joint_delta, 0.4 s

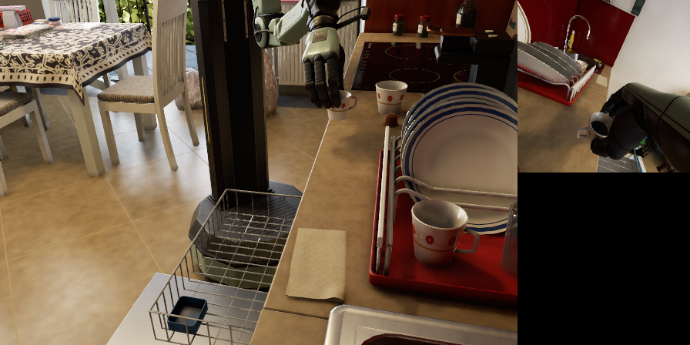R joints 7 17 102 -23 -73 45, 714 -143 993, 33 0 -95, 61 -76 21, 47, tips 19 22 149, 28 90 150, 5 85 150, -16 81 145. Torso joints 713. Camera 1501 -778 1354, -77 42 -48, 50 87 -5

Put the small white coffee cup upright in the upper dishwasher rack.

R555443545536527461485t501510498i500492499m500498500r500500500
